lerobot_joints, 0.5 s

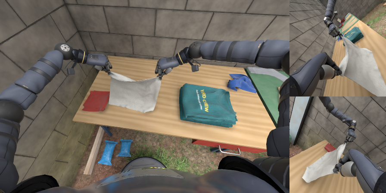R joints 98 44 -119 86 -23 43 98, 553 -123 1049, 1 28 -96, 9 96 28, 0, tips 7 51 121, 19 36 120, 6 46 63, -10 43 56, -22 42 51. L joints 62 40 -56 73 110 -66 -71, 619 155 1050, 17 -26 -95, -5 96 -27, 0, tips 7 -46 124, 18 -42 122, 6 -46 62, -10 -43 56, -22 -42 51. Torso joints 796. Base. Head -5 55. Camera 122 -6 1496, 57 -5 -82, -9 -100 0
{"right_j1.pos": 98.2, "right_j2.pos": 44.0, "right_j3.pos": -118.5, "right_j4.pos": 85.5, "right_j5.pos": -22.8, "right_j6.pos": 43.3, "right_j7.pos": 97.6, "right_grip.pos": 0, "right_thumb_x.pos": 7.0, "right_thumb_y.pos": 51.2, "right_thumb_z.pos": 120.9, "right_index_x.pos": 19.5, "right_index_y.pos": 36.0, "right_index_z.pos": 119.6, "right_middle_x.pos": 6.2, "right_middle_y.pos": 45.8, "right_middle_z.pos": 62.6, "right_ring_x.pos": -10.4, "right_ring_y.pos": 43.2, "right_ring_z.pos": 56.0, "right_little_x.pos": -21.9, "right_little_y.pos": 41.6, "right_little_z.pos": 50.7, "left_j1.pos": 61.8, "left_j2.pos": 39.8, "left_j3.pos": -56.4, "left_j4.pos": 72.9, "left_j5.pos": 110.0, "left_j6.pos": -65.7, "left_j7.pos": -71.3, "left_grip.pos": 0, "left_thumb_x.pos": 6.6, "left_thumb_y.pos": -45.9, "left_thumb_z.pos": 123.7, "left_index_x.pos": 18.2, "left_index_y.pos": -42.0, "left_index_z.pos": 122.4, "left_middle_x.pos": 6.0, "left_middle_y.pos": -45.8, "left_middle_z.pos": 62.4, "left_ring_x.pos": -10.4, "left_ring_y.pos": -42.7, "left_ring_z.pos": 55.9, "left_little_x.pos": -22.1, "left_little_y.pos": -41.9, "left_little_z.pos": 50.6, "t1.pos": 795.7, "forward.pos": 0.0, "left.pos": 0.0, "turn_left.pos": 0.0, "pan.pos": -5.0, "tilt.pos": 55.0}

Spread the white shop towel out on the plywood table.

{"right_j1.pos": 107.1, "right_j2.pos": 50.4, "right_j3.pos": -120.2, "right_j4.pos": 100.0, "right_j5.pos": -23.9, "right_j6.pos": 41.0, "right_j7.pos": 105.9, "right_grip.pos": 0, "right_thumb_x.pos": 16.0, "right_thumb_y.pos": 58.6, "right_thumb_z.pos": 118.9, "right_index_x.pos": 19.9, "right_index_y.pos": 32.9, "right_index_z.pos": 118.1, "right_middle_x.pos": 6.3, "right_middle_y.pos": 44.6, "right_middle_z.pos": 62.8, "right_ring_x.pos": -10.6, "right_ring_y.pos": 43.5, "right_ring_z.pos": 55.9, "right_little_x.pos": -21.4, "right_little_y.pos": 41.2, "right_little_z.pos": 51.1, "left_j1.pos": 62.7, "left_j2.pos": 46.1, "left_j3.pos": -52.8, "left_j4.pos": 82.3, "left_j5.pos": 116.2, "left_j6.pos": -73.8, "left_j7.pos": -65.3, "left_grip.pos": 0, "left_thumb_x.pos": 15.8, "left_thumb_y.pos": -62.4, "left_thumb_z.pos": 118.6, "left_index_x.pos": 19.7, "left_index_y.pos": -32.2, "left_index_z.pos": 117.9, "left_middle_x.pos": 6.1, "left_middle_y.pos": -44.9, "left_middle_z.pos": 62.6, "left_ring_x.pos": -10.7, "left_ring_y.pos": -42.7, "left_ring_z.pos": 55.4, "left_little_x.pos": -21.7, "left_little_y.pos": -41.9, "left_little_z.pos": 50.5, "t1.pos": 795.7, "forward.pos": 0.0, "left.pos": 0.0, "turn_left.pos": 0.0, "pan.pos": -4.9, "tilt.pos": 55.0}
